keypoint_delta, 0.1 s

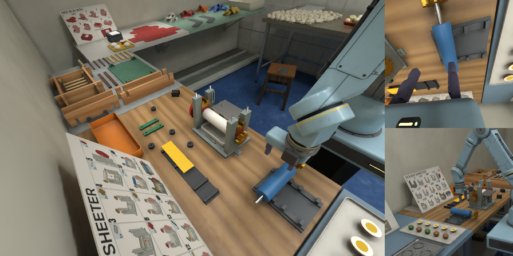R 237 417 263, 5 100 4, 62 0 -79, 60. Base. Camera 539, -4 70 71, 100 6 0

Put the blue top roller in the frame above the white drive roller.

R518530495488501493488501493 B500500500
